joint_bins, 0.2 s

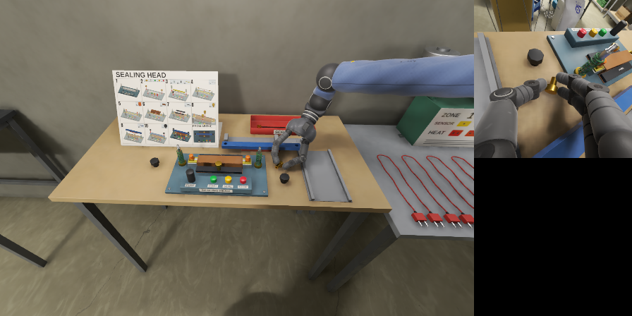R joints 101 47 -115 95 -65 55 79, 676 -216 29, -50 57 -65, 55 79 27, 18, tips 0 -23 176, 15 14 178, -15 20 178. Torso joints 601. Base. Head -4 43. Camera 139 -12 571, 72 -5 -69, -7 -100 0

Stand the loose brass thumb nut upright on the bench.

128 128 128 128 128 128 128 25 128 128 128 128 125 128 128 128 128 128 128 128 128 128 128
